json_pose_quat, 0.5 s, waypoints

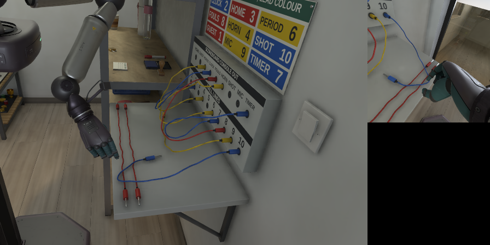R 367 -130 79, 40 14 -91, 32 -95 0, 13, tips 15 27 124, 15 67 125, 7 43 74, -10 40 66, -22 39 59. Base. Camera 350 -807 607, 28 81 -51, 96 -25 13
{"arm": {"position": [0.367, -0.130, 0.079], "rotation": [0.036, -0.964, -0.159, -0.212], "gripper": 0.013, "thumb": [0.015, 0.027, 0.124], "index": [0.015, 0.067, 0.125], "middle": [0.007, 0.043, 0.074], "ring": [-0.010, 0.040, 0.066], "little": [-0.022, 0.039, 0.059]}, "base": [0.000, 0.000, 0.000]}

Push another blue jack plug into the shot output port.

{"arm": {"position": [0.369, -0.129, 0.131], "rotation": [0.045, -0.961, -0.179, -0.206], "thumb": [0.015, 0.026, 0.124], "index": [0.015, 0.066, 0.125], "middle": [0.006, 0.043, 0.074], "little": [-0.021, 0.039, 0.059]}}
